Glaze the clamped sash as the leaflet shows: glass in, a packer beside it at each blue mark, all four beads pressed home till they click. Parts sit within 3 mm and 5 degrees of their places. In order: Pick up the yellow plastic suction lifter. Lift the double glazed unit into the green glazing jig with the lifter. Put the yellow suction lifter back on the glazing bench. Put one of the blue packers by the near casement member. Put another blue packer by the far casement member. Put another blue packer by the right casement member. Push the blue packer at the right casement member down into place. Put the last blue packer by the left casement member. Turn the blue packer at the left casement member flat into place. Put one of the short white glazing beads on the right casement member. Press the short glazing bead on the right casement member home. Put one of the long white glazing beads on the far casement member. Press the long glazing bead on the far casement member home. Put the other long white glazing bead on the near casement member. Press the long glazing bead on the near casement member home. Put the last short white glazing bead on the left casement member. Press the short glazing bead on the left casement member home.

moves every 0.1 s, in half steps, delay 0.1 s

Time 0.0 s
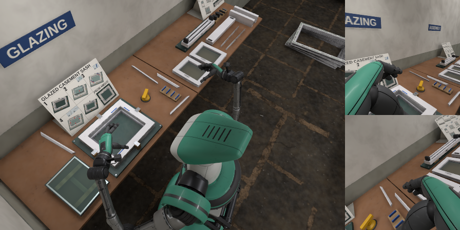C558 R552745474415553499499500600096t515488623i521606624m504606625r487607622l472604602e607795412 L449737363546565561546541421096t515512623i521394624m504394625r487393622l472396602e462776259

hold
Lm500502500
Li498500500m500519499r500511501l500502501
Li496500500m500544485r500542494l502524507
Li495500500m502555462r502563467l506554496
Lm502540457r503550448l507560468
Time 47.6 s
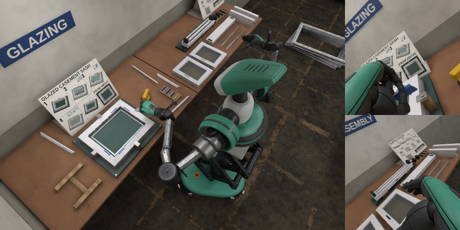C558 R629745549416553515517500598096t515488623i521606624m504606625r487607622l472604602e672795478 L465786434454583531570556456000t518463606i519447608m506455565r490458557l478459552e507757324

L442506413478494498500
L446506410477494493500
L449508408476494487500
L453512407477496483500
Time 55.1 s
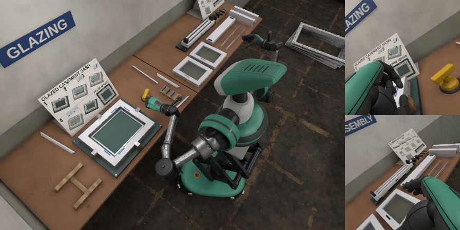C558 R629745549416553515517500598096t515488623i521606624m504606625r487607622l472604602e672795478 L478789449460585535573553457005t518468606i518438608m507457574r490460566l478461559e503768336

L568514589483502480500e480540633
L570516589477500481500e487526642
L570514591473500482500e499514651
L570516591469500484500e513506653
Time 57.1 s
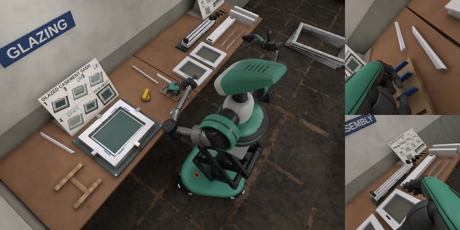C558 R629745549416553515517500598096t515488623i521606624m504606625r487607622l472604602e672795478 L512814490483598494583511445005t518468606i518438608m507457574r490460566l478461559e511782399

L498514500
hold
L500502500
hold
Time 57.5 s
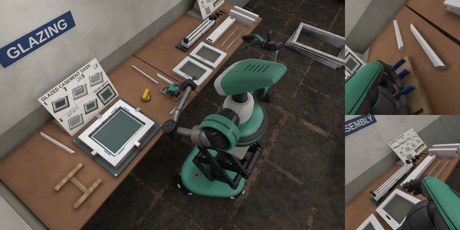C558 R629745549416553515517500598096t515488623i521606624m504606625r487607622l472604602e672795478 L512817489483598494583511445005t518468606i518438608m507457574r490460566l478461559e511783398

hold
Lt500498500i500503500
Lt500495500i500505500
L500500500
Li501505500
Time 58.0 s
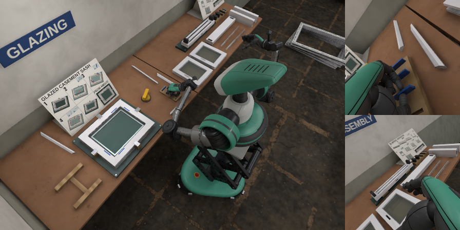C558 R629745549416553515517500598096t515488623i521606624m504606625r487607622l472604602e672795478 L512817489483598494583512445000t518464606i518442608m507457574r490460566l478461559e511783398

Li501505500
Lt500499500i501505500
Lt500503500i500501500
Lt500500499i500501499m500500499r500500499
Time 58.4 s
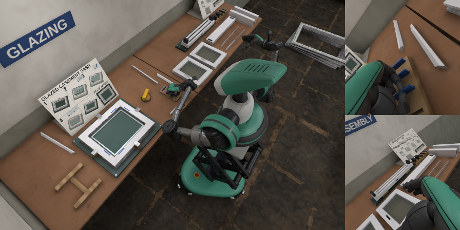C558 R629745549416553515517500598096t515488623i521606624m504606625r487607622l472604602e672795478 L512817489483598494583512445000t518463606i519446608m507457574r490460566l478461559e511783398

Lt500498498i500502498m500500497r500500497l501499497
hold
L500498500t500497499i500504498m500500497r500500497
L500486500m500500497r500500497l500500498
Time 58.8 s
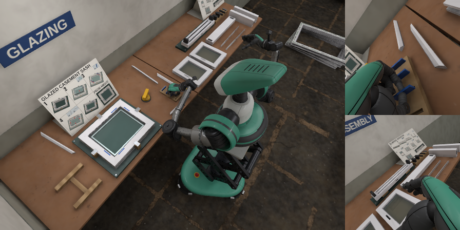C558 R629745549416553515517500598096t515488623i521606624m504606625r487607622l472604602e672795478 L512817489483598494583512445000t517463605i519447607m507457571r490460563l479460557e511783398

L500468498m500500497l500500498e491484504
L496434497504500501500t501497499m500500497r500500497l500499498e483474505
L487406491508500502500m500500497l500499498
L473404481520502504500m500500497r500499498l500499498
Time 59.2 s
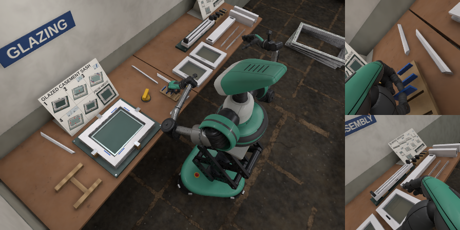C558 R629745549416553515517500598096t515488623i521606624m504606625r487607622l472604602e672795478 L511807489482598497583513445000t518463606i519447607m507456567r490460560l479460554e509780399

L455420471529502508500
L438446461535502509500
L427468455537502511500m500499499r499499499e470502394
L420480450536502515500e478500382
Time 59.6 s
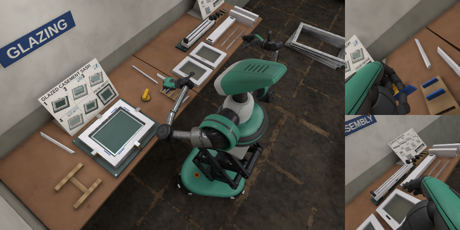C558 R629745549416553515517500598096t515488623i521606624m504606625r487607622l472604602e672795478 L501792484478596518581528448000t518463606i519447607m507456565r490459558l478459553e503777388

L417484447535502517500e487498379
L411484446531500520500e496492385
L407488445522498521500e500486398
L403488444513498519500e502478415
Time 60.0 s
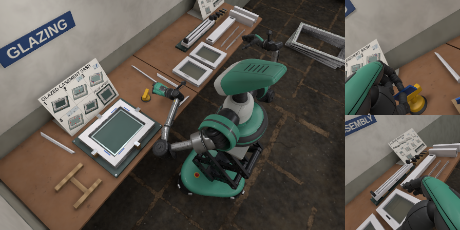C558 R629745549416553515517500598096t515488623i521606624m504606625r487607622l472604602e672795478 L480787472465584540574552457000t518463606i519447607m507455564r490458558l478459553e499776359

L403494444503498515500e502474429
L402496448494496511500e500470447
L402502450487494506500e497468463
L402506450478494500500e492466478
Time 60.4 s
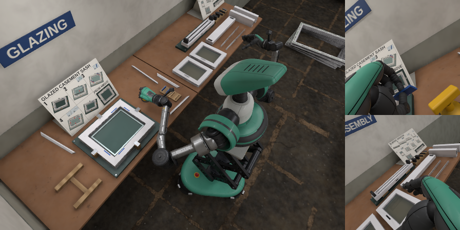C558 R629745549416553515517500598096t515488623i521606624m504606625r487607622l472604602e672795478 L461787463458582539571556458000t518463606i519447607m507455564r490458558l478459553e500771349

L404510451473496493500e490466490
L405512453470496486500e487468504
L407514455467496481500e485470515
L408516458467496479500e482474527
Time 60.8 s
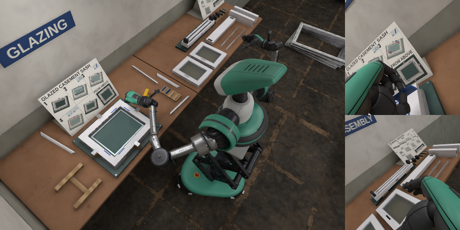C558 R629745549416553515517500598096t515488623i521606624m504606625r487607622l472604602e672795478 L441789452462590520576543451000t518463606i519447607m507455564r490458558l478459553e498764346

L410518458470496478500e483476535
L420522462476496479500
L435524467483498482500
L458530477490500490500
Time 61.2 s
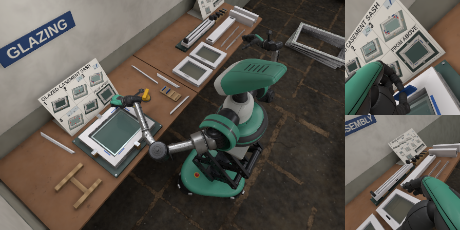C558 R629745549416553515517500598096t515488623i521606624m504606625r487607622l472604602e672795478 L423794443476597500582520446000t518463606i519447607m507455564r490458558l478459553e494759353

L476530487495500495500
L491520494
hold
hold
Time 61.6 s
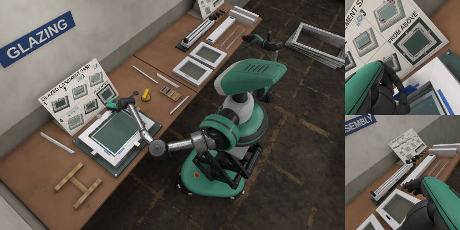C558 R629745549416553515517500598096t515488623i521606624m504606625r487607622l472604602e672795478 L418799440480598497583515446000t518463606i519447607m507455564r490458558l478459553e494760357

hold
hold
L500508502502500502500
L499518506
L499520506
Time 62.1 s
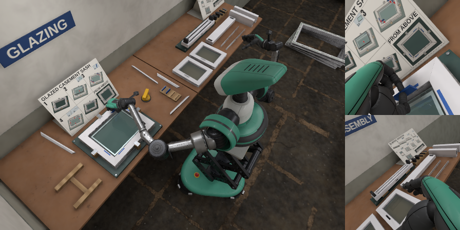C558 R629745549416553515517500598096t515488623i521606624m504606625r487607622l472604602e672795478 L418800440479598497583516446000t518463606i519447607m507455564r490458558l478459553e494760356

L497518504
L497512504
L495510503
L496506501
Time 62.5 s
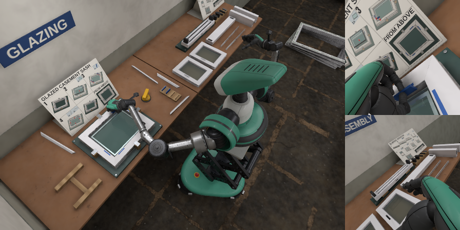C558 R629745549416553515517500598096t515488623i521606624m504606625r487607622l472604602e672795478 L418803441479598497583516446000t518463606i519447607m507455564r490458558l478459553e494762358

L498504502
L500502502t500496499
hold
hold
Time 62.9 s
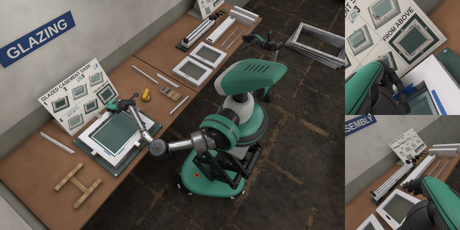C558 R629745549416553515517500598096t515488623i521606624m504606625r487607622l472604602e672795478 L417804442479598497583516446000t518464606i519448607m507455564r490458558l478459553e494762358

hold
Lt500498499i500501499
Lt500500499i500501500
Lt500501500i500499500
Lt500502500i500498500
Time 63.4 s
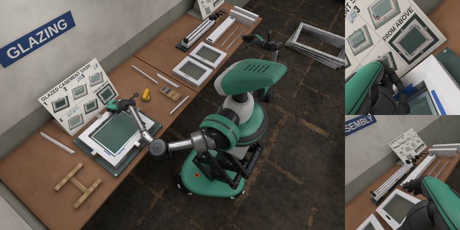C558 R629745549416553515517500598096t515488623i521606624m504606625r487607622l472604602e672795478 L417804442479598497583516446000t517464606i519447608m507455564r490458558l478459553e494762358

Lt500503500i500497499
Lt500503501i499497500
Lt500503500i499494500m500501504r500500502l500501502
Lt500501500m500500506l501502503
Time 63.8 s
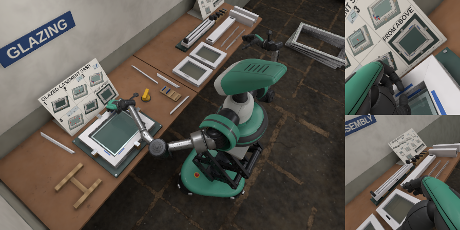C558 R629745549416553515517500598096t515488623i521606624m504606625r487607622l472604602e672795478 L417804442479598497583516446003t517467606i519444607m507455564r490458558l478459553e494762358

Li499496500m499500506r500501506l501502503
Lm499500506l501502503
Lm500501504r500501505l500500502
Lm500500502r500500502l500500502
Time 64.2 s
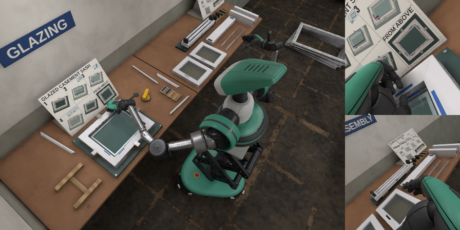C558 R629745549416553515517500598096t515488623i521606624m504606625r487607622l472604602e672795478 L417804442479598497583516446005t517468606i518439608m506456572r490459564l479462557e494762358

L500494500m500500501r500500502
L500486500l501500502
L500474498m500500501
L500464498l500499501
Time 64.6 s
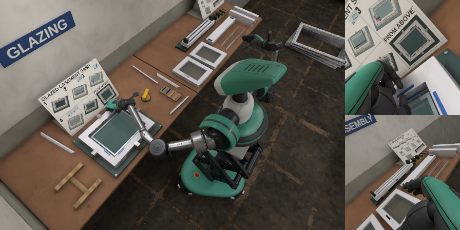C558 R629745549416553515517500598096t515488623i521606624m504606625r487607622l472604602e672795478 L417803442479598497583516446005t517468606i518438608m506457574r490460566l479462559e494762358

L500466500
L500482500
hold
hold
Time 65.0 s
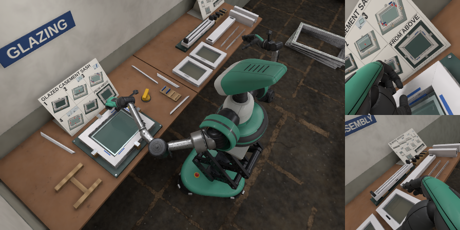C558 R629745549416553515517500598096t515488623i521606624m504606625r487607622l472604602e672795478 L417798442479598497583516446005t517468606i518438608m506457574r490460566l478461559e493760358

L518490510503500507500
L540482524506500513500
L564480535513502519500e507506473
L577482542520504524500e510512469
